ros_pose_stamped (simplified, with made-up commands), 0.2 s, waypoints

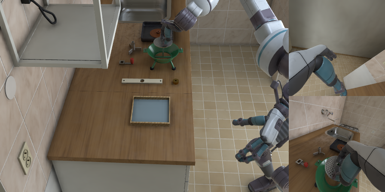R 542 -579 135, 29 -14 -95, -34 -94 3, 7, tips 24 38 133, 27 74 136, 9 56 79. L 623 199 218, 67 -46 -59, -45 -88 17, 119, tips 21 14 152, 30 -130 154, 6 -130 154. Base. Camera 1248 831 1216, -28 -67 -68, -91 41 -3
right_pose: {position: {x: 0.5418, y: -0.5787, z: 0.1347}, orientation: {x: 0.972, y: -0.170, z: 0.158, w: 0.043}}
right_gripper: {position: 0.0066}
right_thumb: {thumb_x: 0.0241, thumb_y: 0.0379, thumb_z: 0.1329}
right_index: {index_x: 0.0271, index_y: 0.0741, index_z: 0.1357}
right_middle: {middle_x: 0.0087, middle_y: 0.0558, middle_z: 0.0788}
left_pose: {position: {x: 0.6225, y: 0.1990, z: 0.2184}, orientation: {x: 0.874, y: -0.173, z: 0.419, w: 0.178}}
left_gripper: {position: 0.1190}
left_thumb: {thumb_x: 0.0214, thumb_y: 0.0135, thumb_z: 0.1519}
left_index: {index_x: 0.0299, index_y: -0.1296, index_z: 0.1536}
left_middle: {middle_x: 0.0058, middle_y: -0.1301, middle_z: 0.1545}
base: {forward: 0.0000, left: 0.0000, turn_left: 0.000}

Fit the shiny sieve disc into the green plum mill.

right_pose: {position: {x: 0.5405, y: -0.5791, z: 0.1295}, orientation: {x: 0.972, y: -0.170, z: 0.158, w: 0.042}}
right_gripper: {position: 0.0000}
right_thumb: {thumb_x: 0.0252, thumb_y: 0.0470, thumb_z: 0.1294}
right_index: {index_x: 0.0287, index_y: 0.0646, index_z: 0.1311}
right_middle: {middle_x: 0.0087, middle_y: 0.0553, middle_z: 0.0796}
left_pose: {position: {x: 0.6219, y: 0.1988, z: 0.2189}, orientation: {x: 0.873, y: -0.173, z: 0.419, w: 0.178}}
base: {forward: -0.0001, left: 0.0001, turn_left: 0.000}
